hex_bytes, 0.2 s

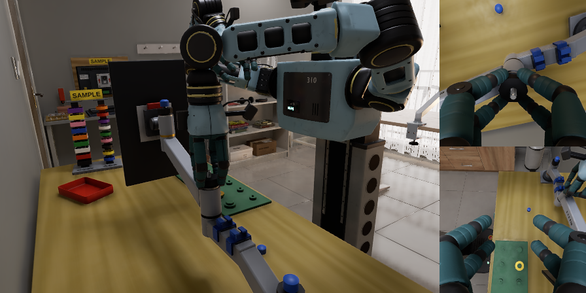R 49 22 753, 35 76 -55, -85 0 -53, 48, tips 19 -32 131, 19 32 131, -19 32 131, -19 -32 131. L -27 196 492, 0 100 -1, 22 -1 -98, 9, tips 19 12 130, 19 -13 130, -19 -13 131, -19 14 131. Base. Camera 1180, -1 27 96, 100 4 0

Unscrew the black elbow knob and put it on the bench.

80080080080080080090F8008008008008008008008008008008008007F680280A80180437BF3D8008008008007EE8038007ED8048008008008047FE7FF
